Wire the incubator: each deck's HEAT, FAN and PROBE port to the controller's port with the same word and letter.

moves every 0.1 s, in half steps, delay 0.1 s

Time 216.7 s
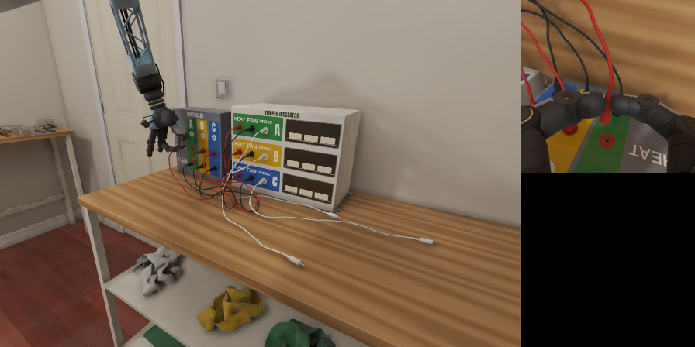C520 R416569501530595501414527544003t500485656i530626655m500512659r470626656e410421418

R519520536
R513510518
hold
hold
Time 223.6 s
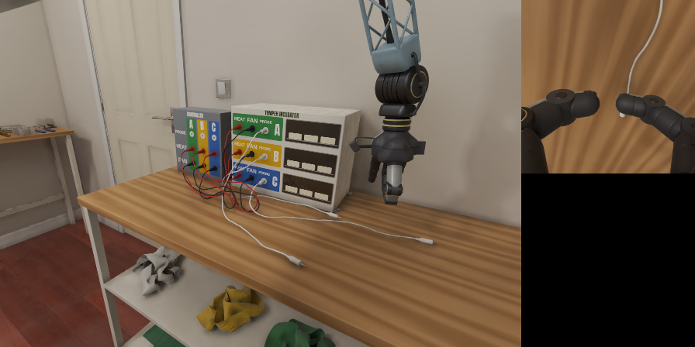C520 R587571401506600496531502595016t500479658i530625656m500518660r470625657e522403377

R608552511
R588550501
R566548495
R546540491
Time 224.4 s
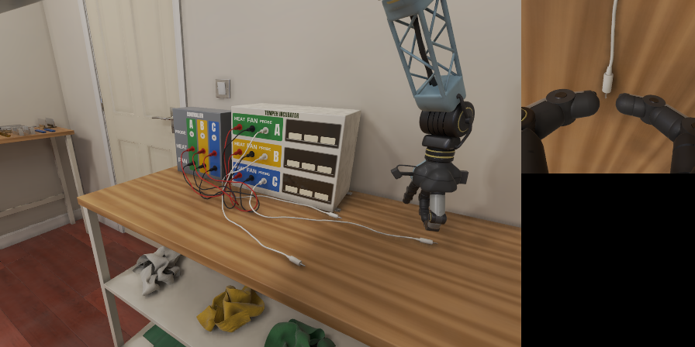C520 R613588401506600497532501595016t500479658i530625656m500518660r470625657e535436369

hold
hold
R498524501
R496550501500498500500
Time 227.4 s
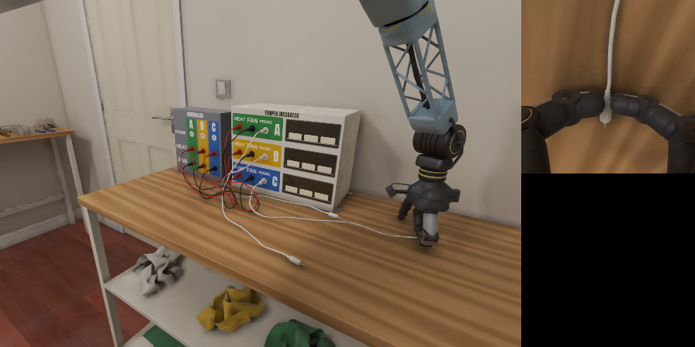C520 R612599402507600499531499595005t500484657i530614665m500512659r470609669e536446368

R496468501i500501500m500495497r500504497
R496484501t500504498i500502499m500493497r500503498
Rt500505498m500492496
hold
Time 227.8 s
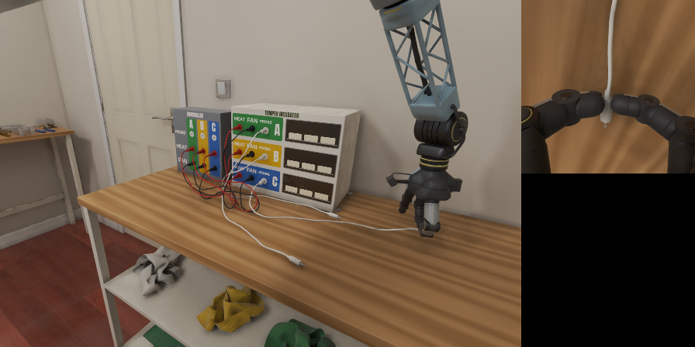C520 R612593402507600498531500595005t500484657i530614666m500513659r470613666e536439369

Rt500506497m500490495r500500499
Ri500508493r500508494
Ri500512490r500512489
hold
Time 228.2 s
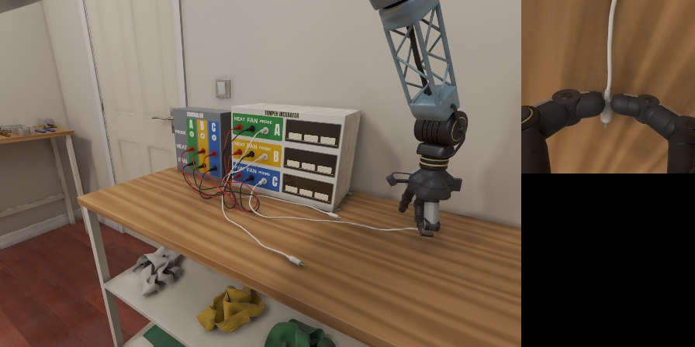C520 R612593402507600498531500595005t500484657i530617663m500512660r470619662e535439369

hold
Ri500502498r500506494
hold
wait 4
R500522500
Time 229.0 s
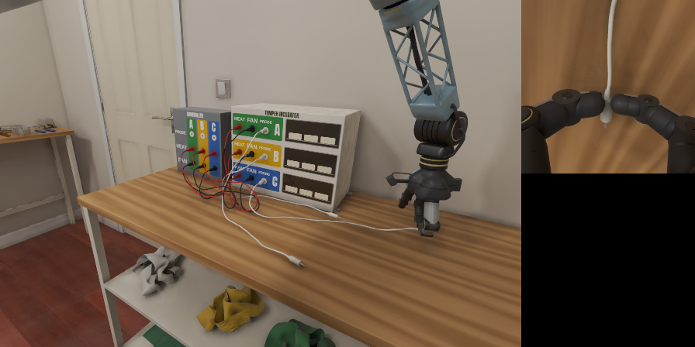C520 R612593402507600498531500595005t500484657i530626656m500512660r470623659e535439369

R500542500500498500500
R499546498
R502530499
R500514500
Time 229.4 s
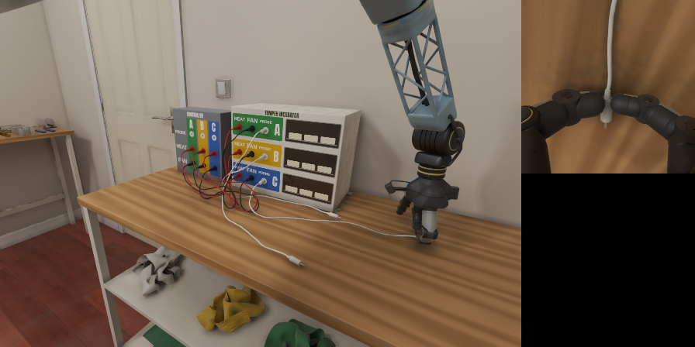C520 R612599402506600498531500595005t500484657i530626655m500512660r470623659e536446368

hold
R500502500
hold
Rt500504498m500492496r500504497
Rt500501499m500497499r500501499
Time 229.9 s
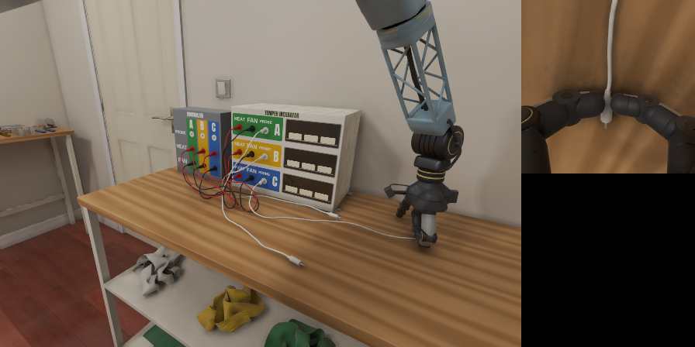C520 R612601402507600498531500595005t500484657i530626655m500512660r470623659e536448368

Rt500499500m500501500r500499500
Rr500498502
Rt500499500m500501500r500500501
Rt500498500m500501500
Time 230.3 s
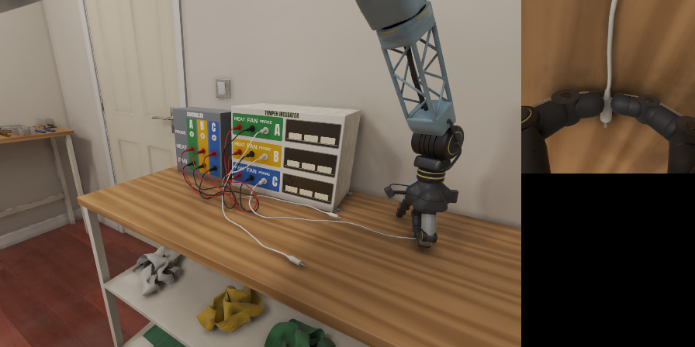C520 R612601402507600498531500595006t500484657i530626655m500513659r470623658e536448368

Rt500496500m500503500
Rt500495500m500505500
hold
Rt500499500r500501499
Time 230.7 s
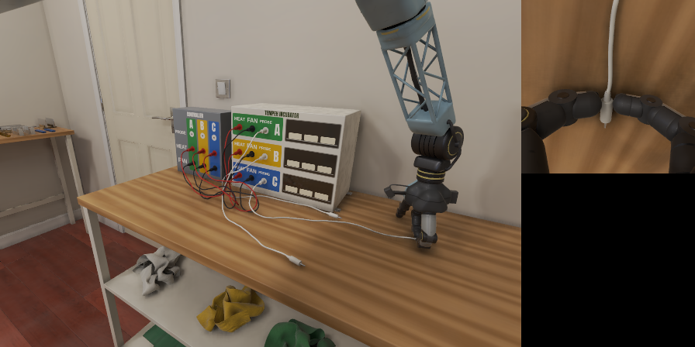C520 R612601402506600498531500595012t500480657i530626655m500516659r470622659e536448368

Rt500500501i500499501r500502498
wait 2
Rr500503497
hold
R497500500499496498500r500504496
R497498500499492498500
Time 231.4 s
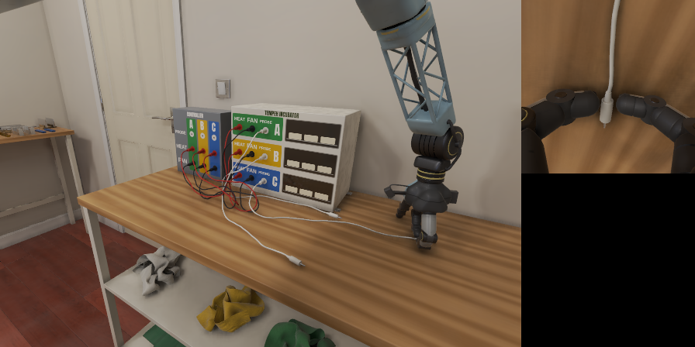C520 R612601402507600498530500595016t500479658i530625656m500519660r470621660e536448368

R497500500
hold
R499506498
R500508500r500503497
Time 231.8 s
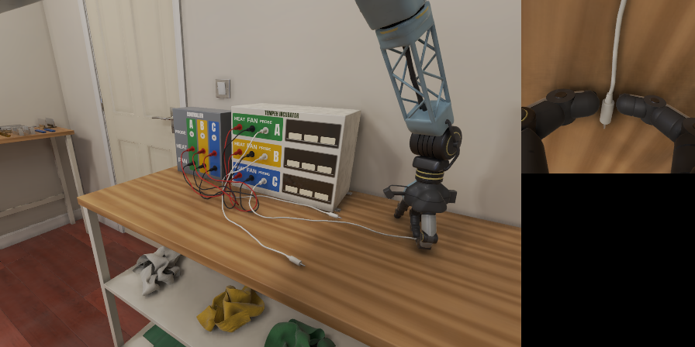C520 R611601402507600498527500596016t500479658i530625656m500519660r470622660e535447368

hold
Rm500500501
hold
Rr500503497
hold
R500502500m500501502
R501500502t500500501r500503497
R503500500
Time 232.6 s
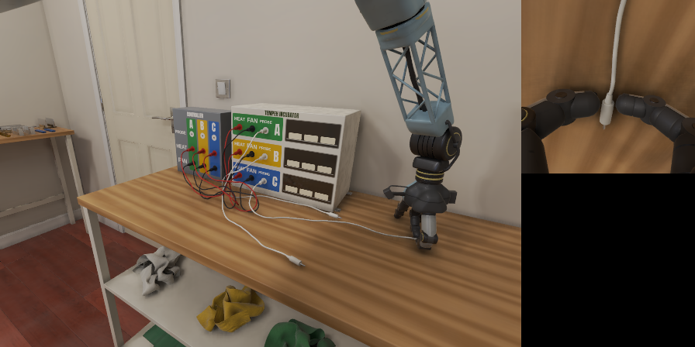C520 R611601402507600498527500596015t500479658i530625656m500518660r470620661e535448368

Rt500500501r500503497
R502504499r500503497
R502506499r500503497
Rr500501499
Rm500502501r500505496
hold
Rr500506495
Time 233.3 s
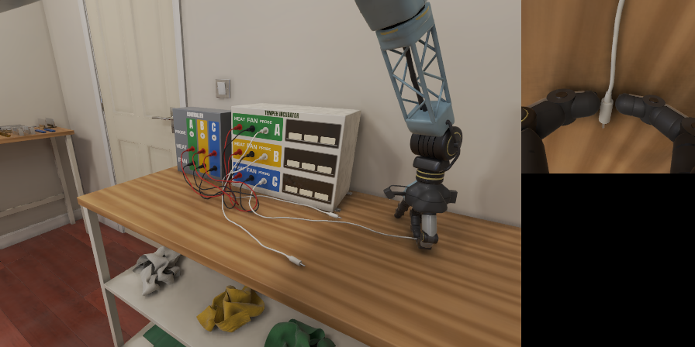C520 R612601402507600498527500596015t500479658i530625656m500518660r470618663e536448368

Rt500501501m500499501r500505495
R502508499t500505500m500496500r500503497
Rm500495500
hold
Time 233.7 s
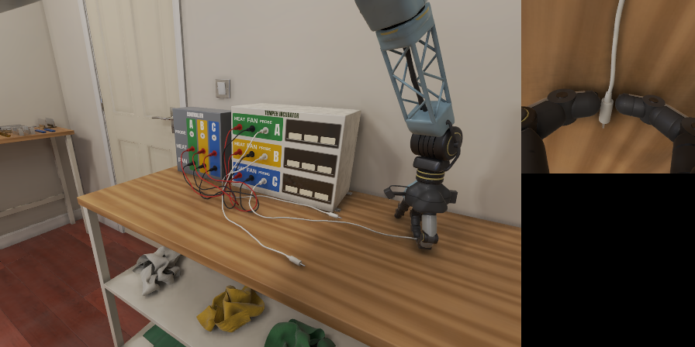C520 R612601402507600498527500596013t500481658i530625656m500517660r470622659e536448368

Rt500501499i500499501m500495498r500502498
Rt500509494i500494505m500483490r500499501
Rt500516489i500493506m500472481r500496504
Rt500519488i500493506m500470479r500493506
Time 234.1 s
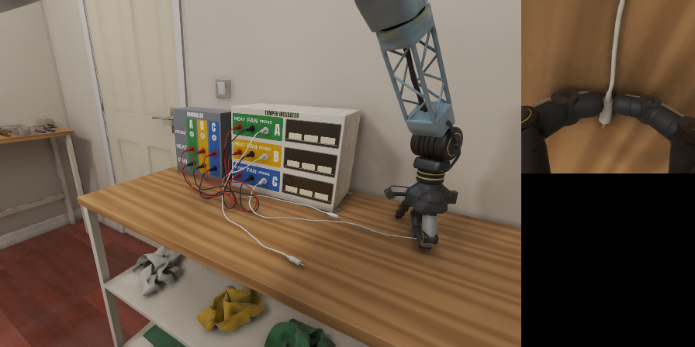C520 R612602402507600498527500596007t500484657i530625657m500513658r470621660e536449368

Rt500520488i500493506m500470479r500491507
Ri500493506
R499506498i500492506r500492506
R498508497i500492506r500492506
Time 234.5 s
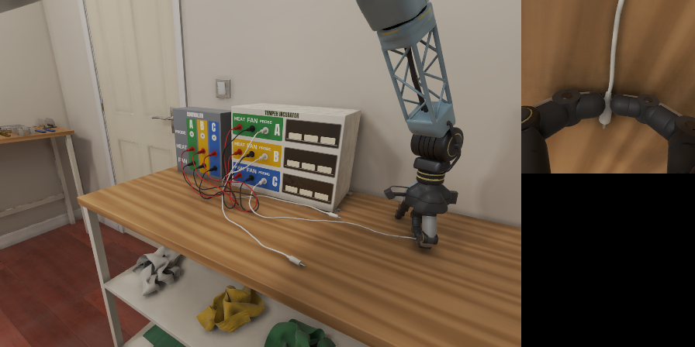C520 R612602402508600499527499596004t500485656i530622659m500512658r470617664e536448367

R498508497
R498500497497500502500i500492506r500492506
R495488496
R495474496t500518488i500492506m500471479e489476516
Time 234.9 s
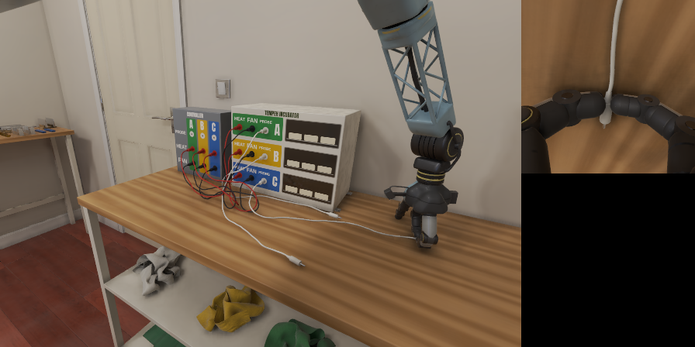C520 R612601402508600500527498596004t500485656i530619661m500512659r470614666e536447367

R494462502t500516490i500492505m500474482r500497502e490468517
R496460505497500502500t500515491i500492505m500474483r500500499
R496468501i500492505
R497482500i500492504r500500499
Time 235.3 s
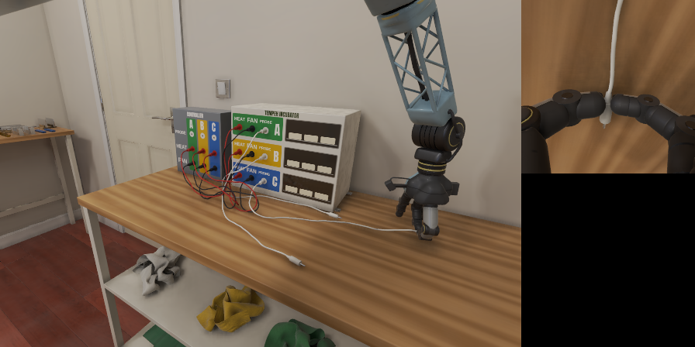C520 R611595402507600499527499596004t500485656i530609668m500512659r470608670e535441369

Ri500493504r500495503
Ri500494503r500492504
hold
Ri500509495r500509494
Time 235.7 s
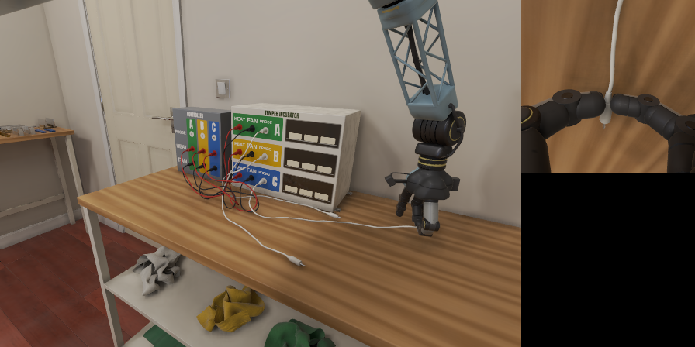C520 R611593402506600498527500596004t500485657i530601673m500512659r470604672e535439369

Ri500519488r500520487
Ri500520487r500519487
Ri500516488r500515489
Ri500511491r500509493
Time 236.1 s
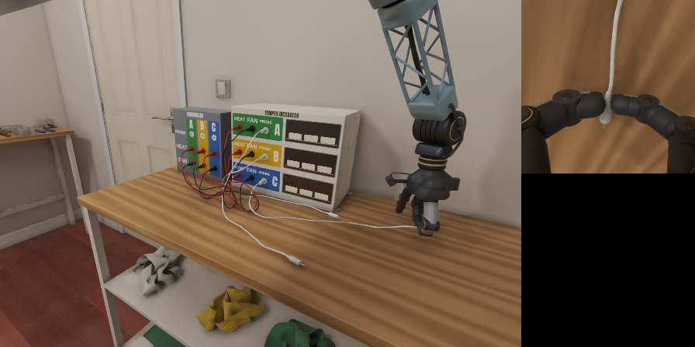C520 R611593402506600498527500596004t500485657i530615664m500512659r470618663e535439369

hold
hold
hold
hold
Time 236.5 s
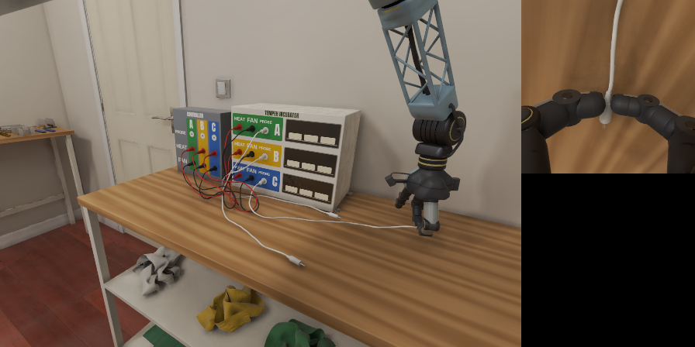C520 R611593402506600498527500596004t500485657i530626656m500512659r470625657e535439369

hold
R489474506
R473448510
R454426512
R432422503500498500500
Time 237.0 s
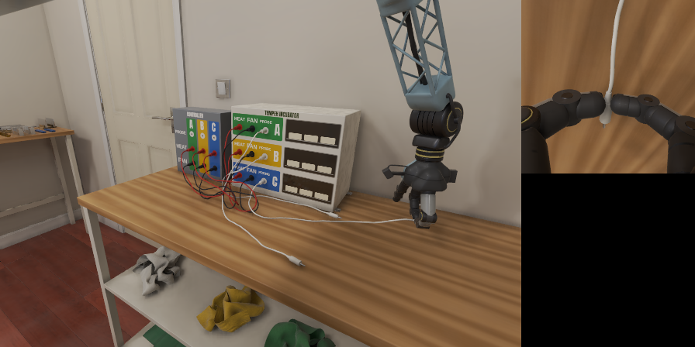C520 R607586404507600498527500596004t500485657i530626656m500512659r470625657e534432371

R416418495500492500500e458378524
R403416488498486501500
R395416484498482501500
R392416483498478501500
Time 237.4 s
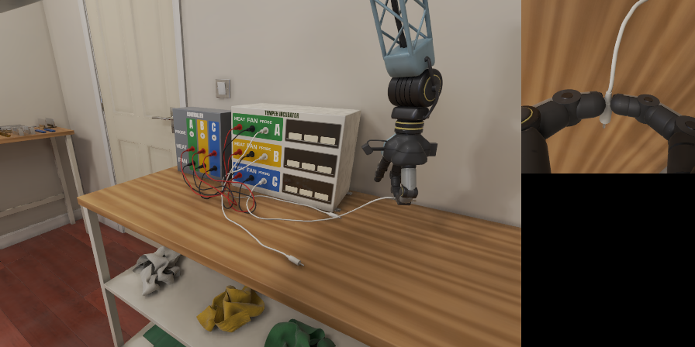C520 R589569402508600499520499598004t500485657i530626656m500512659r470625657e526408375

R391414482498476501500
R390414483498474501500
R388414484498472501500
R390414483497472500500
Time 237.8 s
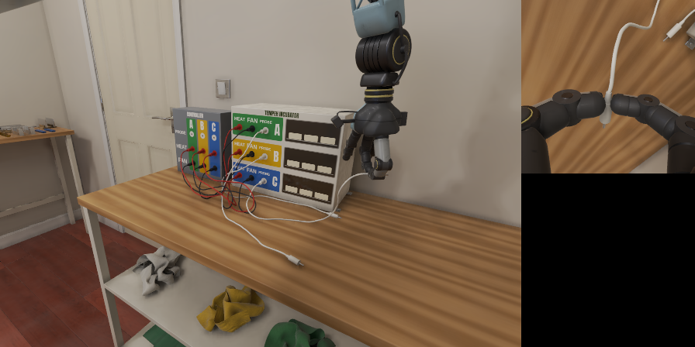C520 R567551399509600501502499600004t500485657i530626656m500512659r470625657e516382372

R388416484497470500500
R386418488498470501500
R384430502498468501500
R379444518500468500500
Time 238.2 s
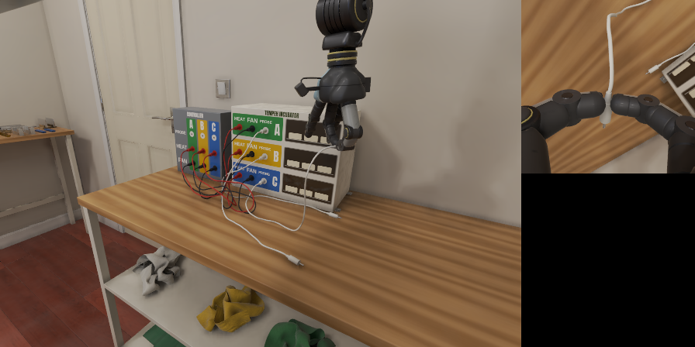C520 R543534396510600502481500598004t500485657i530626656m500512659r470625657e501361368

R376468541500468500500
R377484560500468500500
R379496568497468500500
R381500572499468498500
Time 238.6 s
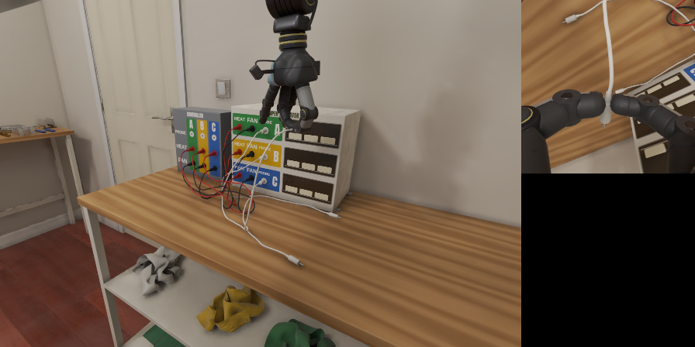C520 R518528405510599505459500591004t500485657i530626656m500512659r470625657e485351370

R378500571500468500500
R380500570501468502500
R383500570501468502500e416504535
R384504575502470499500e413508538
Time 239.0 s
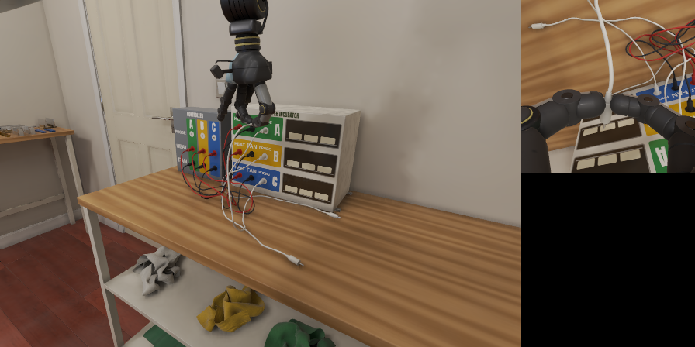C520 R492528420509599507439500579004t500485657i530626656m500512659r470625657e467351379

R388512584502470499500e422518539
R397520590502470499500e434530542
R412532596503472500500
R422540603503474500500
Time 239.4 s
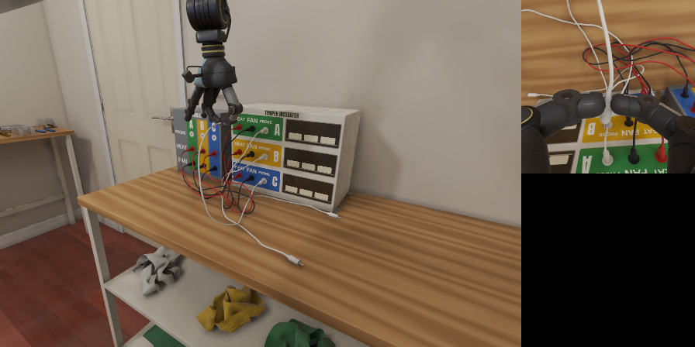C520 R470531437508599509423500564004t500485657i530626656m500512659r470625657e450355387

R426546608503476500500
R429548608503478500500
R429548608503482500500
R430548607503486500500
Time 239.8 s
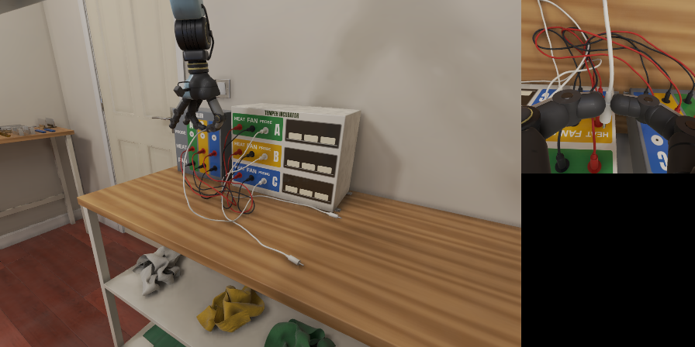C520 R454541460506599511413500550004t500485657i530626656m500512659r470625657e442367398

R441546604502492499500
R457546600
R480540587503498500500
R501536572
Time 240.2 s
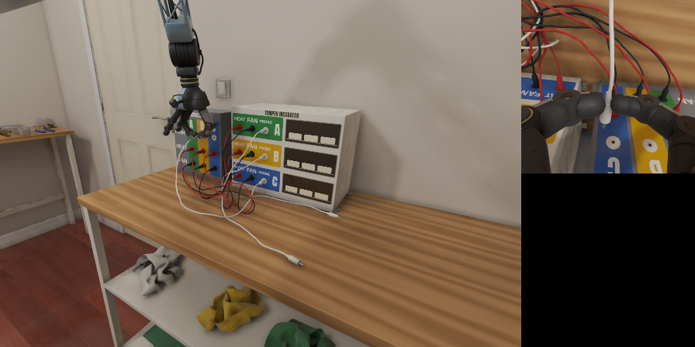C520 R442551481506599511411501546004t500485657i530626656m500512659r470625657e434383408

R515528554e506550521
R518520537e504536515
R513510520e506518508
Re507506502
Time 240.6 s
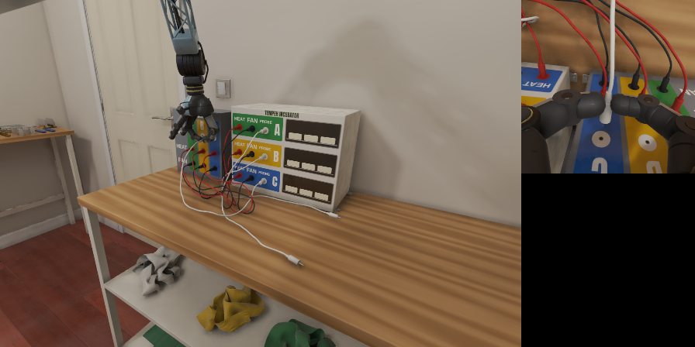C520 R444556492506599512411500545004t500485657i530626656m500512659r470625657e435394413

hold
hold
hold
hold
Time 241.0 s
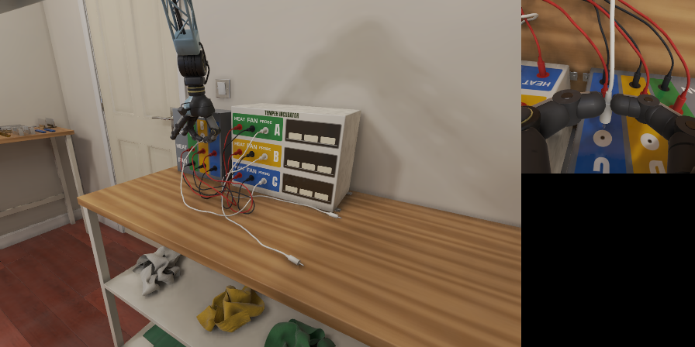C520 R445556492506599513411500545004t500485657i530626656m500512659r470625657e436395413

R506498511500502500500
R510498520
R510500520
R509500516
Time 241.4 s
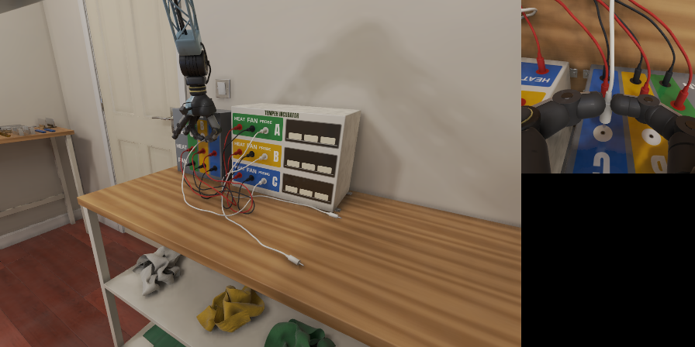C520 R446556494506599512411500546004t500485657i530626656m500512659r470625657e436396414

R508500511
R507498512502500499500
R506496511505500496500
R504494509509498496500
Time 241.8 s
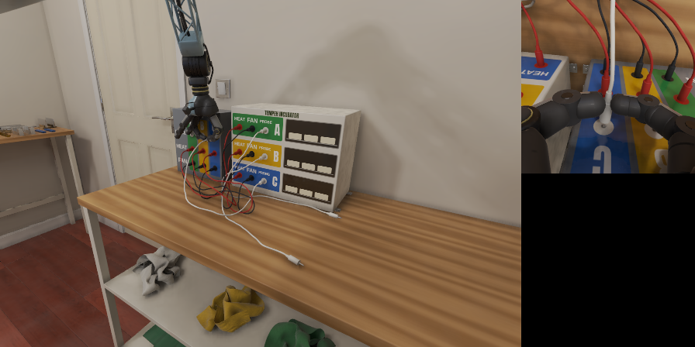C520 R448556497507599513411500546004t500485657i530626656m500512659r470625657e437398414

R504490509511496494500
R507490512511494494500
R510490517511492494500
R512492519509490496500
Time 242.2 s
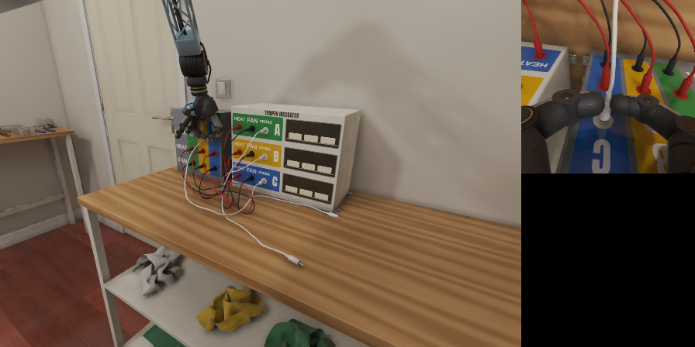C520 R448555498510598519410500543004t500484658i530626656m500512659r470625657e434397414

R513492520508492497500
R512492523
R510494520
hold
